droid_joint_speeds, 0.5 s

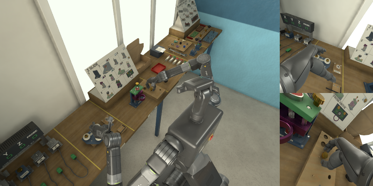R joints 109 54 -122 110 -124 51 -109, 514 -249 51, -1 0 -100, 100 1 -1, 36, tips 15 21 124, 24 73 125, 6 72 125, -10 40 66, -21 39 60. L joints 11 61 13 137 51 -76 94, 440 302 214, 49 -59 -64, -77 -64 0, 96, tips 15 12 123, 21 -106 124, 4 -106 125, -13 -107 122, -28 -104 102. Torso joints 286. Base. Camera -135 555 1145, 47 -48 -74, -73 -68 -2

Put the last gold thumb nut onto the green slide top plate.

[0.00, 0.00, 0.00, 0.00, 0.00, 0.00, 0.00, 0.72, 0.000, 0.008, 0.000, 0.001, -0.013, 0.000, 0.000, -0.013, 0.000, 0.000, 0.000, 0.000, 0.000, 0.000, 0.000, 0.00, 0.00, 0.00, 0.00, 0.00, 0.00, 0.00, 0.00, 0.000, 0.000, 0.000, 0.000, 0.000, 0.000, 0.000, 0.000, 0.000, 0.000, 0.000, 0.000, 0.000, 0.000, 0.000, 0.000, 0.000, 0.000, 0.000]
